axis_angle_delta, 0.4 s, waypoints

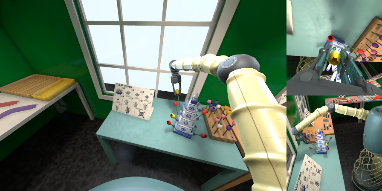R 893 -72 281, -35 -29 -89, 9 -96 28, 27. Base. Camera 134 23 793, 76 21 -61, 27 -96 0

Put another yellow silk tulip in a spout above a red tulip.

position: -0.8 -0.6 -0.7; gripper: 2.5
base: 0.0 0.0 0.0
